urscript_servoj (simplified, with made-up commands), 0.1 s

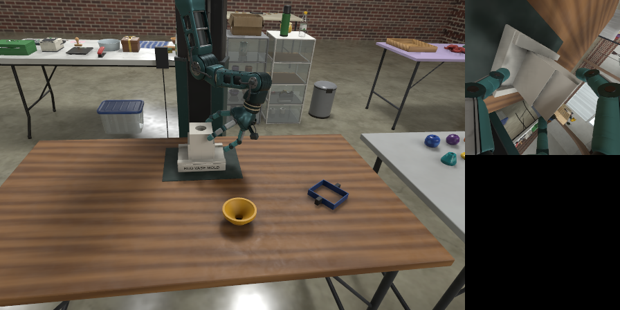R joints -59 10 89 -10 -107 128, 310 173 113, 25 -75 -61, 19 -58 79, 122, tips 0 -69 153, 60 35 153, -60 35 152. Torso joints 779. Base. Camera 1210 384 623, -83 -14 -54, -19 98 5
servoj([-1.0269, 0.1719, 1.5578, -0.1750, -1.8636, 2.2390])
rq_move(45)
set_thumb([0.000, -0.069, 0.153])
set_index([0.060, 0.035, 0.153])
set_middle([-0.060, 0.035, 0.152])
set_torso([0.779])
set_base([0.000, 0.000, 0.0000])

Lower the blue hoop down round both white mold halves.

servoj([-1.0512, 0.2184, 1.5513, -0.1550, -1.8989, 2.2705])
rq_move(46)
set_index([0.059, 0.034, 0.153])
